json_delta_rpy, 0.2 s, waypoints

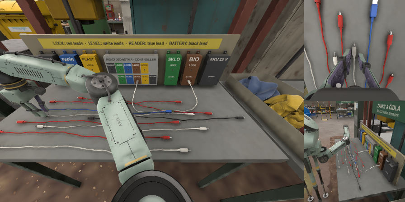R 572 533 42, 1 7 -100, 100 1 1, 21. Base. Head 0 42. Camera 240 0 407, 74 0 -67, 0 -100 0

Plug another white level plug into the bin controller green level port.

{"arm": {"position": {"x": -0.5, "y": -2.1, "z": -18.7}, "rotation": {"roll": 0.1, "pitch": 0.3, "yaw": 0.4}}, "base": {"forward": 0.1, "left": 0.0, "turn_left": 0.0}}
